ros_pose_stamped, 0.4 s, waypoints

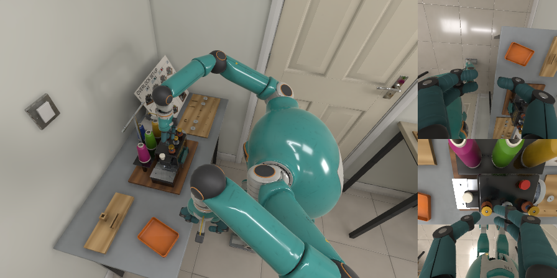R 502 88 225, 1 0 -100, 12 -99 0, 23, tips 0 -21 145, 12 19 146, -12 19 146. L 233 412 313, 1 0 -100, 100 8 1, 30, tips 0 24 130, 12 -23 131, -12 -23 131. Base. Camera 179 618 918, 17 -64 -75, -95 -30 4
right_pose: {position: {x: 0.5022, y: 0.0883, z: 0.2251}, orientation: {x: -0.998, y: -0.059, z: -0.006, w: 0.000}}
right_gripper: {position: 0.0225}
right_thumb: {thumb_x: 0.0000, thumb_y: -0.0205, thumb_z: 0.1447}
right_index: {index_x: 0.0115, index_y: 0.0191, index_z: 0.1461}
right_middle: {middle_x: -0.0115, middle_y: 0.0191, middle_z: 0.1461}
left_pose: {position: {x: 0.2333, y: 0.4117, z: 0.3129}, orientation: {x: 0.678, y: 0.735, z: 0.003, w: 0.003}}
left_gripper: {position: 0.0300}
left_thumb: {thumb_x: 0.0000, thumb_y: 0.0245, thumb_z: 0.1295}
left_index: {index_x: 0.0115, index_y: -0.0226, index_z: 0.1308}
left_middle: {middle_x: -0.0115, middle_y: -0.0226, middle_z: 0.1308}
base: {forward: 0.0000, left: 0.0000, turn_left: 0.000}

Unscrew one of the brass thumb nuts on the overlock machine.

right_pose: {position: {x: 0.4931, y: 0.0918, z: 0.1846}, orientation: {x: -1.000, y: 0.011, z: -0.007, w: 0.001}}
right_gripper: {position: 0.0281}
right_thumb: {thumb_x: 0.0000, thumb_y: -0.0241, thumb_z: 0.1458}
right_index: {index_x: 0.0115, index_y: 0.0221, index_z: 0.1469}
right_middle: {middle_x: -0.0115, middle_y: 0.0221, middle_z: 0.1469}
left_pose: {position: {x: 0.2332, y: 0.4117, z: 0.3129}, orientation: {x: 0.678, y: 0.735, z: 0.003, w: 0.003}}
left_gripper: {position: 0.0296}
left_thumb: {thumb_x: 0.0000, thumb_y: 0.0241, thumb_z: 0.1294}
left_index: {index_x: 0.0115, index_y: -0.0225, index_z: 0.1309}
left_middle: {middle_x: -0.0115, middle_y: -0.0225, middle_z: 0.1309}
